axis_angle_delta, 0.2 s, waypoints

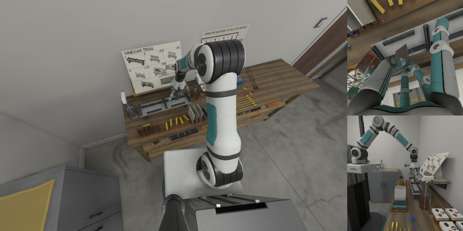R 637 99 211, 11 7 -99, 86 50 13, 0, tips 0 -6 145, 95 -31 143, 6 6 148, -6 6 148, -91 -30 145. Base. Head -5 58. Camera 11 182 892, 52 -5 -85, -9 -100 0

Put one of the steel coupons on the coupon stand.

position: 4.2 -3.1 -0.4; rotation: -0.01 -0.07 -1.00 10.2; thumb: 0.0 1.1 -0.7; index: 0.5 -0.2 -0.4; middle: -1.0 -1.2 -0.9; ring: 1.0 -1.1 -0.9; little: 0.0 0.0 0.0
